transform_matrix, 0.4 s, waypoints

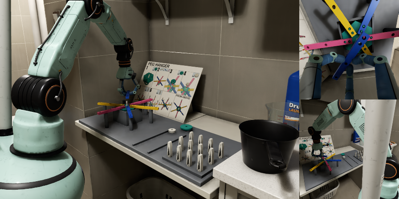R 474 228 137, 1 -2 -100, -76 65 -2, 17, tips 0 -19 133, 12 9 131, -12 9 131. Base. Camera -288 -783 479, 65 71 -28, 73 -68 -2
matrix: -0.652 -0.758 0.009 0.474 -0.758 0.652 -0.021 0.228 0.010 -0.020 -1.000 0.137; gripper: 0.017; thumb: 0.000 -0.019 0.133; index: 0.012 0.009 0.131; middle: -0.012 0.009 0.131
base: 0.000 0.000 0.000

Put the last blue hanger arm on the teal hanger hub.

matrix: -0.540 -0.842 0.008 0.483 -0.842 0.540 -0.010 0.269 0.004 -0.012 -1.000 0.112; gripper: 0.002; thumb: 0.000 -0.016 0.130; index: 0.011 0.006 0.130; middle: -0.010 0.006 0.130
